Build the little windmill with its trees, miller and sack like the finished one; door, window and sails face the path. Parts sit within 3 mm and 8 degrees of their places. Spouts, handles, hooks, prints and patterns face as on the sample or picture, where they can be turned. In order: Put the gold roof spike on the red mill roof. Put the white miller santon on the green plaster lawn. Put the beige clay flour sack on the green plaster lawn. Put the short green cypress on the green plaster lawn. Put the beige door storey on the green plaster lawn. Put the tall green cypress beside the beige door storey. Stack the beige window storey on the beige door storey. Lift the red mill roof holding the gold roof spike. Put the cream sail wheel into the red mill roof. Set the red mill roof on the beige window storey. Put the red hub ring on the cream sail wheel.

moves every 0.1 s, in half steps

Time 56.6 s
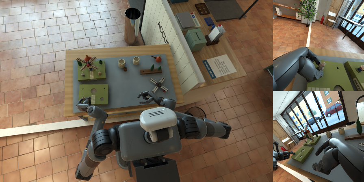C569 R534762330414544475472499596013t517525623i525567624m506544575r487540567e655721271 L426779332493566574592477530003t516469623i524444625m506455564r486457556e449746215

hold
hold
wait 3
L499500498
L497502500
L497504500
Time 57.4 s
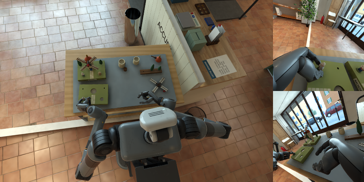C569 R534762330414544475472499596013t517525623i525567624m506544575r487540567e655721271 L426780331493566574593477530003t516469623i524444625m506455564r486457556e449746215

L497508500
L497512500
L499512498
L500510500500502500500e494496499
L500508500e492496499
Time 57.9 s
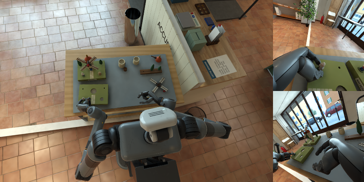C569 R534762330414544475472499596013t517525624i525567624m506544575r487540567e655721271 L425782331493566574593477529003t516469623i524444625m506455564r486457556e449746214

hold
hold
hold
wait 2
R504504502499502496500t500493500i501507501 Lt502494499i499506498
R514508505499504493500t500491500i501509501 Lt500499500i500501500
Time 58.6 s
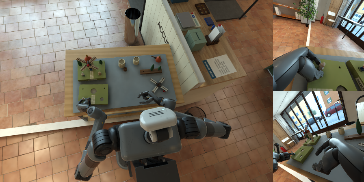C569 R534762330414545476473500596015t517524624i525568625m506544575r487540567e655721271 L425783331493566574593477529004t516469623i524443625m506455564r486457556e448745214

R530516512499508488500 Lt500501500i500499500
R543526520495512481500 Lt500501500i500498500
R554534524495516474500 Lt500502500i500498500
R563538529495518471500 L500498500t500502500i500497500
R566540530495520471500 L501494494t501508500i501490500m500501504r500501504e508500494
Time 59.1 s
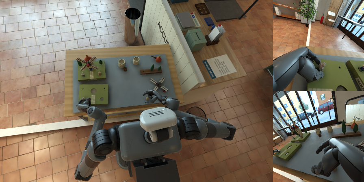C569 R547770336422560484485508599026t517517623i526576625m506544575r487540567e657714269 L425782331493566574593477529008t516472623i525440625m506455564r486457556e448745214

R565540528495520471500 L501488489t501506500m500500506r500503506e519500488
R560538525496518472500 L502476480500502500500t501503500m500500506r500502507e528498478
R547530522496514478500 L502464473m500500506r500501506
R532520515498510484500 L502452476502506503500m500501505r500500504
R519512508500506490500 L502448486505514504500m500501504r500500503
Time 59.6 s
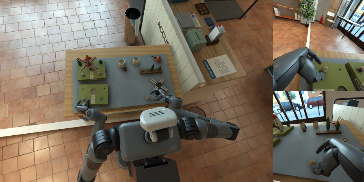C569 R562780343435576492502513599026t517517623i526576625m506544575r487540567e658711269 L426774326495566575594478527017t517477623i525431625m506456572r487460565e453743208

R508506504499502496500 L501448504508522504500
L500450523511528504500e467466487
L497452535511532504500e458466495
L497456538512534506500e460468498
L502462532514536505500e468464492
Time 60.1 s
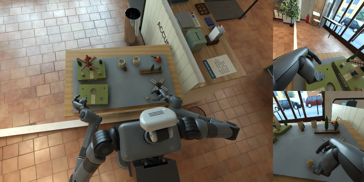C569 R563780344437577492503513599026t517517623i526576625m506544575r487540567e658710269 L426761332512559580598481499016t517477623i526431625m506457574r487460566e444734204

L506470518514536505500e478460482
L510482497513534507500e495454468
L512496480513534507500e504444459
L513506465514536505500e517442454
L513514452514536505500e530448454
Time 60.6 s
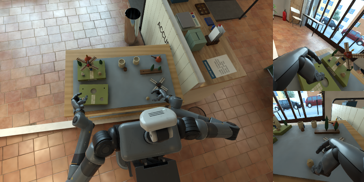C569 R563780343437577492503513599026t517517623i526576625m506544575r487540567e658710269 L429757330537551578593488464016t517477623i526431625m506456574r487460566e443720196

L511516446514534505500
L511518446514534505500
L509514453514530505500
L508512458511526504500e527500486
L508510471507518502500e524510492
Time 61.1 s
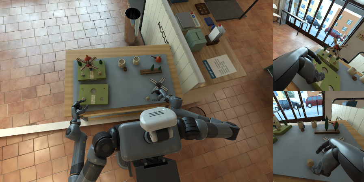C569 R563780343437577492503513599026t517517623i526576625m506544575r487540567e658711269 L433761316556545570579499438016t517477623i526431625m506456574r487460566e451712188

L507510482503512500500e513508497
hold
R500500500 L500500500
hold
L500500500
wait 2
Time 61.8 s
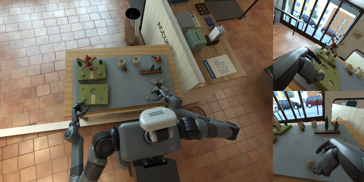C569 R563780343437577492503513599026t517517623i526576625m506544575r487540567e658710269 L434762314559544568575500434016t517477623i526431625m506456574r487460566e453713188

R494506499
R489514499
R479526499
R470534498
R472532496
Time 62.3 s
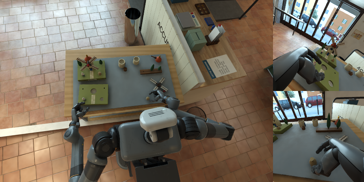C569 R559786343437577492503513599026t517517623i526576625m506544575r487540567e656719269 L434762314559544568575500434016t517477623i526431625m506456574r487460566e453713188

R478524497t500504500i500496500
R486516498t500506500i500494500
R494508499i500493500
Rt500504500i500493499
Rt500504500i500493499
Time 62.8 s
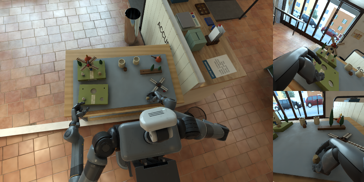C569 R555790342437577492503513599017t517522624i525569625m506544575r487540567e653725269 L434762314559544568575500434016t517477623i526431625m506456574r487460566e453713188

R500500500i500494500
Rt500504500
Rt500502500i500499500
Rt501506499i500495498m500500498r500500498
Rt501511497i499490496m500500497r500500497
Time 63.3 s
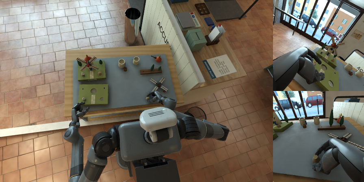C569 R555790342437577492503513599013t517525624i525565625m506544575r487540566e653725269 L434762314559544568575500434016t517477623i526431625m506456574r487460566e453713188

Rt501512497i499489496e502496506
R500496500t501514497i499487496m500500497r500500497
R500490500m500500497r500500497
R500478500m500500497
R500472500m500500497r500500497
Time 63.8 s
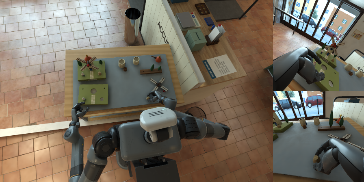C569 R555787342437577492503513599011t515526623i525564624m506544570r487540562e654723270 L434762314559544568575500434016t517477623i526431625m506456574r487460566e453713188

R500476500
R500484500t504512497m500500497r500500497
hold
R500498500m500500497r500501498
hold
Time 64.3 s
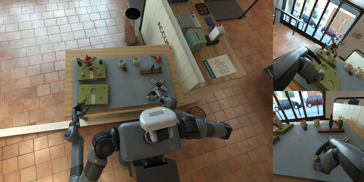C569 R555783343437577492503513599011t516526623i525564624m506544565r487541558e655720270 L434762314559544568575500434016t517477623i526431625m506456574r487460566e453713188

hold
Rt504513497m500501498r500501499
hold
hold
R489498499
R473498498500496500500
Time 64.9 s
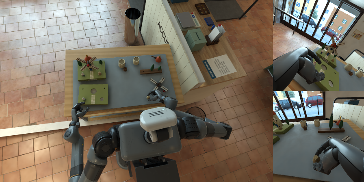C569 R554783342437577492503513599011t516526623i525564624m506545563r487542557e655721271 L434762314559544568575500434016t517477623i526431625m506456574r487460566e453713188

R448494498499492498500
R423492499499490498500
R398490498497486500500e453568564
R382488498497484500500e437574579
R375488496499482498500e421574581
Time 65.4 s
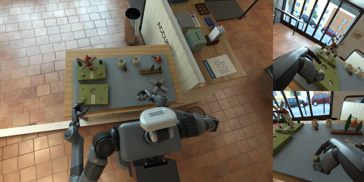C569 R531781341438577484492515599011t516526623i525564624m506545563r487542557e644737285 L434762314559544568575500434016t517477623i526431625m506456574r487460566e453713188

R375488496499482498500e410566580
R372486495497484500500e402554579
R375486496497484500500
R375486496499482498500
R375488496499482498500
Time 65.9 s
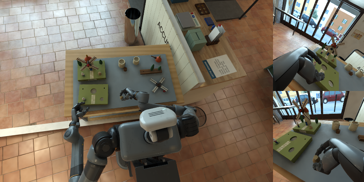C569 R496778340443578473476517596011t516526623i525564624m506545563r487542557e616751305 L434762314559544568575500434016t517477623i526431625m506456574r487460566e453713188

R372488495497484500500e385508561
R378490496497484500500
R392496498499486498500
R409502497499488498500
R442512500498492501500
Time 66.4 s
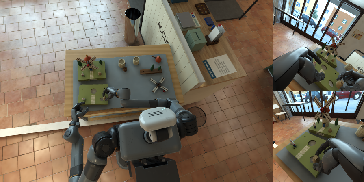C569 R464777337450578463462519591011t516526623i525564624m506545563r487542557e587750318 L433762314559544568575500434016t517477623i526431625m506456574r487460566e453713188

R468518502
R490516503
R500512503
hold
R500502500500500500500
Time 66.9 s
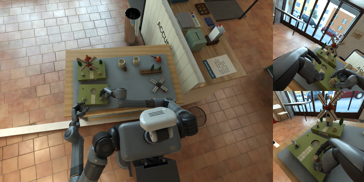C569 R460780338450578462461519590011t516526623i525564624m506545563r487542557e583751317 L434762314559544568575500434016t517477623i526431625m506456574r487460566e453713188

hold
hold
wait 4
R500502500
R500504500
R500506500
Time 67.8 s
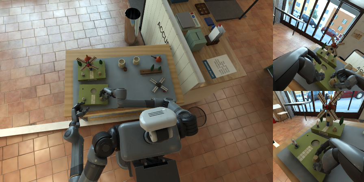C569 R460781338450578462461519590011t516526623i525564624m506545563r487542557e583751317 L434762314559544568575500434016t517477623i526431625m506456574r487460566e453713188

R500510500
R500512500
R500510500
R500506500498500501500
hold
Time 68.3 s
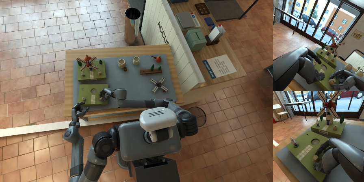C569 R460783338449577461461519590011t516526623i525564624m506545563r487542557e583751317 L434762314559544568575500434016t517477623i526431625m506456574r487460566e453713188

Rt505513497r500501500
hold
hold
hold
Rt501507498i499494498
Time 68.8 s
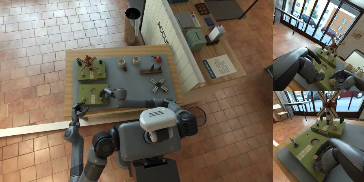C569 R460783338450577461461519590012t518526624i525564624m506545563r486543557e583751317 L434762314559544568575500434016t517477623i526431625m506456574r487460566e453713188

Rt499500500i500499500
R500500500t500499500i500501500
Rt500499500i500502500
Rt500498500i500502500
R500498500t500498500i500503500
R503496500t500494500i501507500m500499504r500498504e503494508
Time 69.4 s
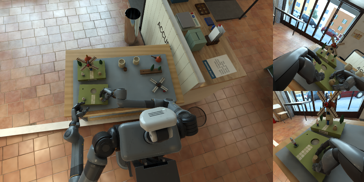C569 R460783338450577461461520590016t517523624i525567625m506545563r486543557e583751317 L434762314559544568575500434016t517477623i526431625m506456574r487460566e453713188

R504492502t500495500i501507500m500498507r500498506
R511482507t500497500m500499508r500498507
R518470514m500500507r500499506
R522460518m500501505
R523454517r500500503
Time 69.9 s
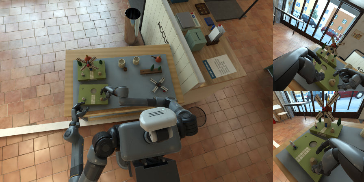C569 R464777340449577461461520590023t517518624i526574625m506544573r487540565e586749319 L434762314559544568575500434016t517477623i526431625m506456574r487460566e453713188

R518464514m500500502
R512478509
R505490504
hold
hold
Rt500499500i500502501m500500501
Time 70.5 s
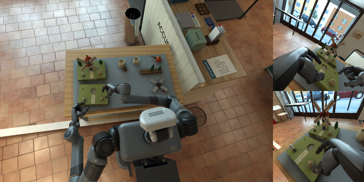C569 R466771342450577461461520590023t517518624i526574625m506544575r487540567e589748321 L434762314559544568575500434016t517477623i526431625m506456574r487460566e453713188

Rt500493501i501510502m500501512
Rt500482501i502521501m500514533
Rt500474499i502524499m500544546
Rt500475497i502522497m500558537
Rt500484497m500545517
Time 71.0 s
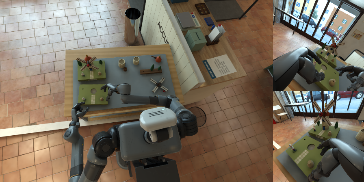C569 R466771342450577461461520590088t517491623i529603625m506590625r487540567e589748321 L434762314559544568575500434016t517477623i526431625m506456574r487460566e453713188

Rm500525501
Rm500511499
hold
R506500501t500505501i499495501m500492500
R516500498500504500500t500511502i499489501m500488500
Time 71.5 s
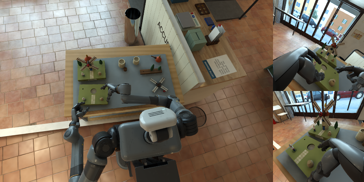C569 R467771343449577462461520590095t517490623i529603624m506601624r487540567e589748321 L433762314559544568575500434016t517477623i526431625m506456574r487460566e453713188

R535498493501510502500t500512502i499489501m500488500
R558498490505518504500t500513501i499488500m500489500
R582500498506524505500t500511500i499489500m500488500e575518457
R599500507505526506500t500510500i499489500m500488500e589512449
R608500522505528506500t500510500i499489500m500490500e593506443
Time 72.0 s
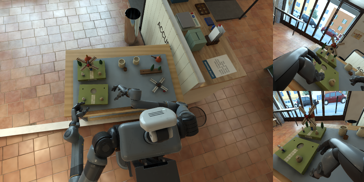C569 R487771343440576476480514597059t517507624i527584625m506583624r487540567e605752311 L434762314559544568575500434016t517477623i526431625m506456574r487460566e453713188

R609502537505528506500t500510500i500496500m500495500e590498443
R607502546506526505500t500502500i500495500m500496500e584488445
R608502548506526505500t500502500m500498500e578482444
R608502548505526506500t500499500i500499500m500499500e571478442
R606502549505528506500t500505499i500498499m500498499r500500499e564476443
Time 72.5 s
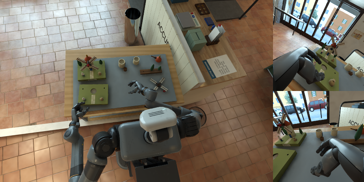C569 R517771357432573497504509600048t517513624i526578625m506578624r487540567e628749296 L434762314559544568575500434016t517477623i526431625m506456574r487460566e453713188

R608500551506528505500t500503500i500499500m500500501r500499500e556474444
R606502549506526505500t500504500i500497500m500498500r500500499e548474445
R606502549506526505500t499500500i500501500m500501500r500500501e541476445
R608502551506528505500i500501500e532478447
R608502551508528507500t500499500i500501500m500501500e525482450
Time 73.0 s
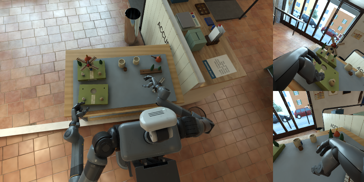C569 R547771371430569519529504596045t516516624i526578625m506577624r487540567e641741281 L434762314559544568575500434016t517477623i526431625m506456574r487460566e453713188

R605502550508528507500e517486457
R603502552505528506500
R602504553505528506500
R595506558506528505500
R589508565506530505500e479522493
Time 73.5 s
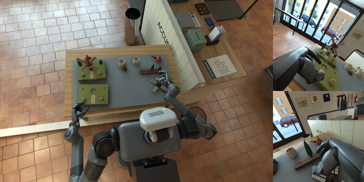C569 R575772388433563541553501585045t517516624i526577625m506577624r487540567e643740271 L434762314559544568575500434016t517477623i526431625m506456574r487460566e453713188

R574510569506530505500e473530508
R557512567506526505500
R540510555505520504500
R524506534502514503500
R512502516
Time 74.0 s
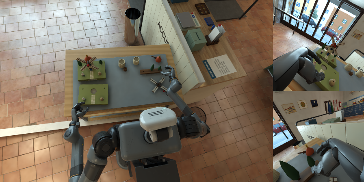C569 R588774402440558555568501574045t517516624i526577625m506577624r487540567e636747275 L434762314559544568575500434016t517477623i526431625m506456574r487460566e453713188

R504500505
hold
hold
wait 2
R494504505
R487512510
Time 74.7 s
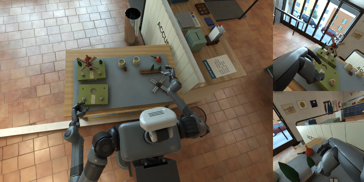C569 R587775403440558555568501573045t517516624i526577625m506577624r487540567e635748276 L434762314559544568575500434016t517477623i526431625m506456574r487460566e453713188

R479522519503502500500
R473526524
R474524522
R479520519t500503500i500497500m500497500
R487512510t500505500i500495500m500495500
